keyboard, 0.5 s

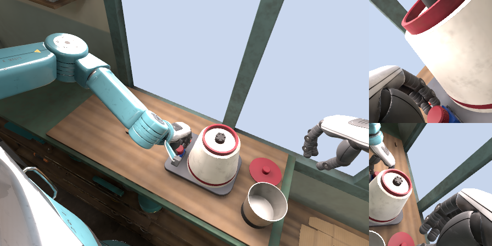R 292 361 227, 0 100 0, -30 0 95, 14, tips 15 32 125, 24 61 125, 6 61 125. L 20 585 386, 1 100 2, -60 3 -80, 25, tips 16 -27 124, 24 -67 125, 7 -67 125. Base. Camera 657, 5 76 64, 100 -7 0

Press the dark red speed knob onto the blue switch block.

L> d1 r16 w1 z6 thumb 0 5 0 index 0 -3 0 middle 0 -3 0
